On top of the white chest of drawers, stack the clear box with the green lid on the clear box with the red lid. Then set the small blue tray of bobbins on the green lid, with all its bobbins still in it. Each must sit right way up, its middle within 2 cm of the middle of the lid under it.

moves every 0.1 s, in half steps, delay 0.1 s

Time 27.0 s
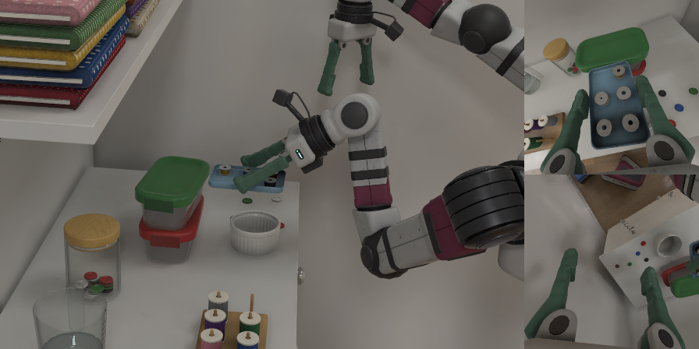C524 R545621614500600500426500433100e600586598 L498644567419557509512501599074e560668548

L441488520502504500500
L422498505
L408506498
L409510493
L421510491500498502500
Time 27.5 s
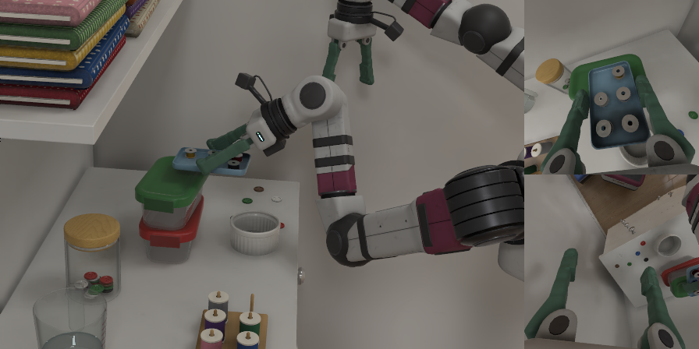C524 R545621614500600500426500433100e600586598 L481641572419558511514501599074e544662544

L444508493
L466506494
L483502497
L494502499
L498500498
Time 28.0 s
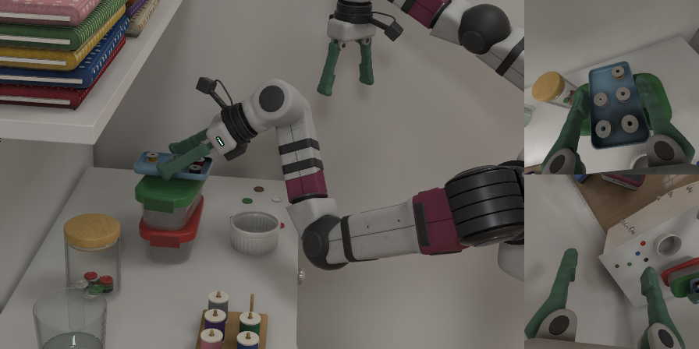C524 R545621614500600500426500433100e600586598 L467643571419557511513501599074e535660537

hold
hold
hold
L502508500500504500500
L502516500500508500500
L502514498500508500500
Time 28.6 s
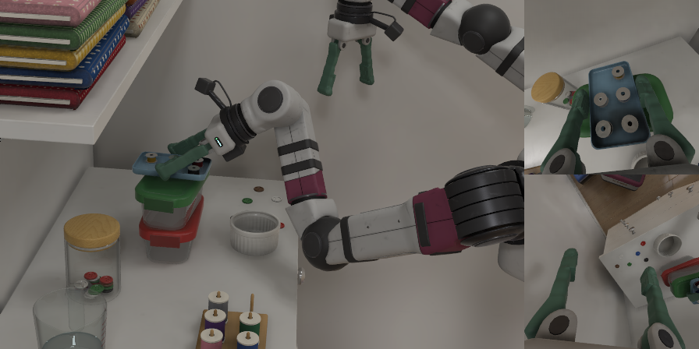C524 R545621614500600500426500433100e600586598 L467644571419557512514501599074e535661537

L500508498502506500518
L500504500
hold
hold
hold
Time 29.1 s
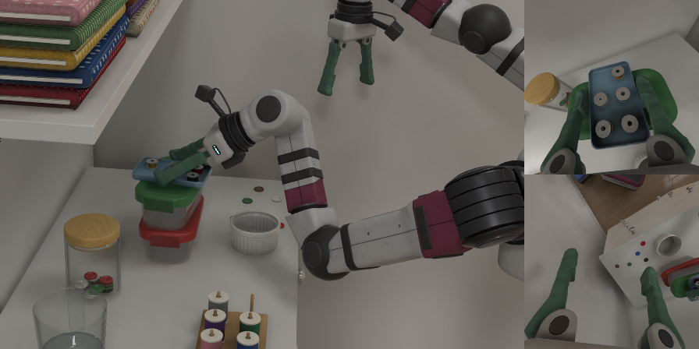C524 R545621614500600500426500433100e600586598 L467646571419557516519500598078e535663534

hold
hold
hold
L514484497498500500500
L530468496
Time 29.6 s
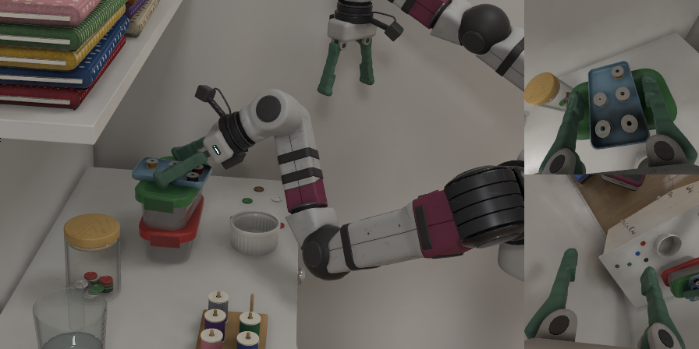C524 R545621614500600500426500433100e600586598 L467646571419557515519500598092e535663534

L548468495499500504500
L564476494499498506500
L582478494499498506500
L595478494502498508500
L593478494501498506500
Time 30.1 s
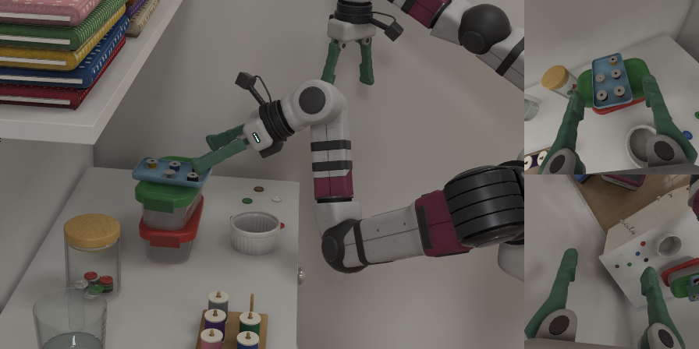C524 R545621614500600500426500433100e600586598 L484638569416553515519501598092e544664542

L582482494499498504500
L558486495
L536492497
L518496498500500500500
L506498499
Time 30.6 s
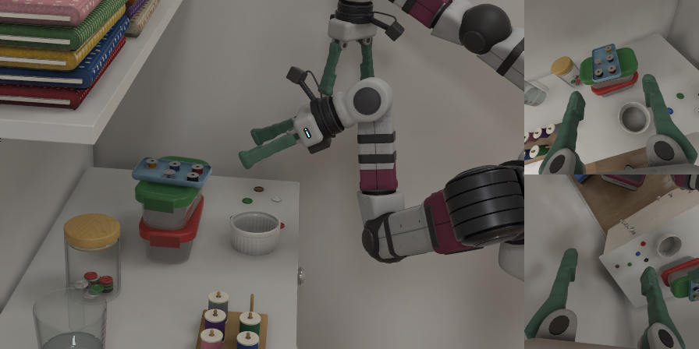C524 R545621614500600500426500433100e600586598 L501634568415550515518502598092e561664552

hold
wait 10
L502500500
hold
hold
hold
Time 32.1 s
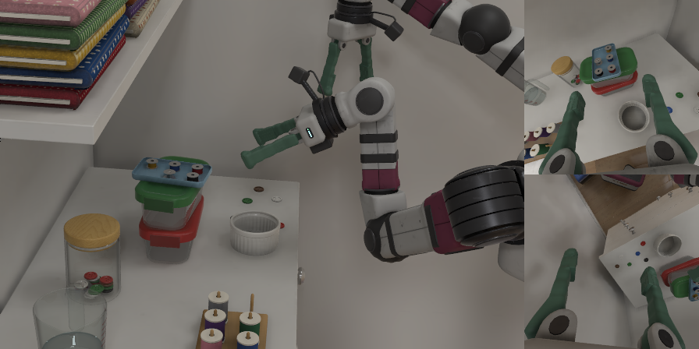C524 R545621614500600500426500433100e600586598 L502634568415550515518502598092e562664552

done
